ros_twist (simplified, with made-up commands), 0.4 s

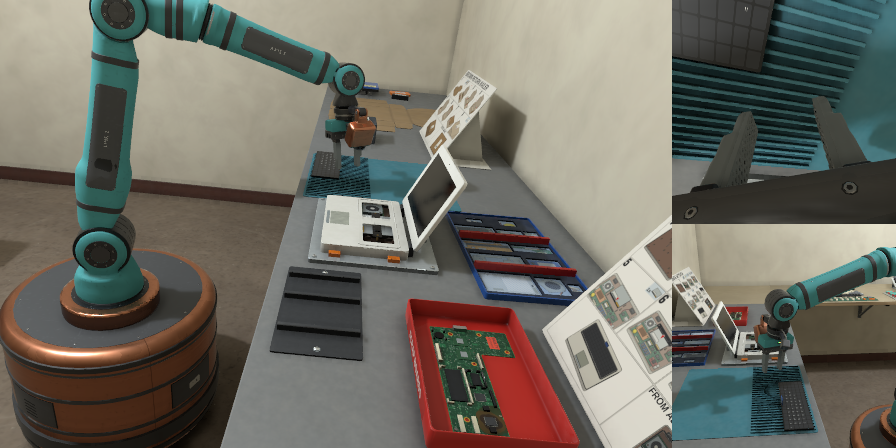R 151 646 52, 12 9 -99, -11 99 7, 47. Camera 1367 155 478, -84 33 -43, 32 94 9

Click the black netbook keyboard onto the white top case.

twist: {linear: {x: -0.190, y: 0.037, z: -0.003}, angular: {x: -0.08, y: 0.18, z: -0.66}}
gripper: {position: 0.047}
